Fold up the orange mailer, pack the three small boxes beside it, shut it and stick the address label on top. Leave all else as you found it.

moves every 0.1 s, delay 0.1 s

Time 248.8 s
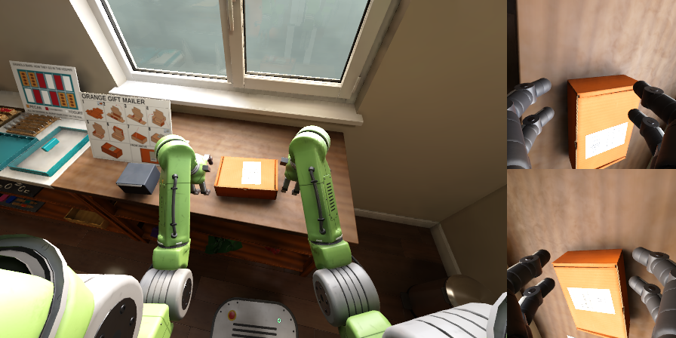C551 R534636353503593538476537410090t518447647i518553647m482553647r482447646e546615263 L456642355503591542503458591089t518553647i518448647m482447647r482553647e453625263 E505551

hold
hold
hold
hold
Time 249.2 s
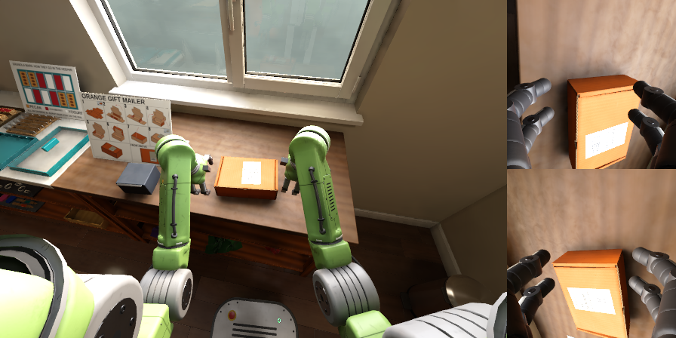C551 R534636353503593538476537410090t518447647i518553647m482553647r482447646e546615263 L456642355503591542503458591089t518553647i518448647m482447647r482553647e453625263 E505551

hold
hold
hold
hold
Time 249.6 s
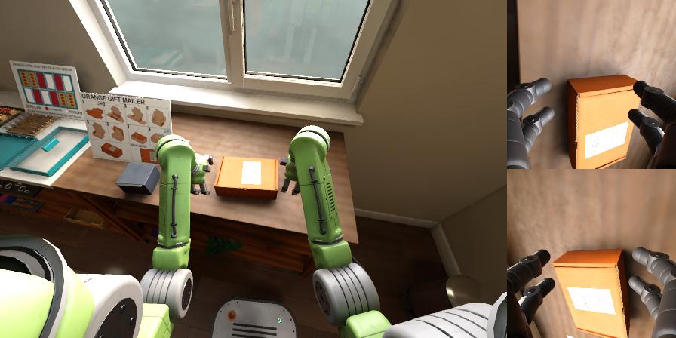C551 R534636353503593538476537410090t518447647i518553647m482553647r482447646e546615263 L456642355503591542503458591089t518553647i518448647m482447647r482553647e453625263 E505551

done
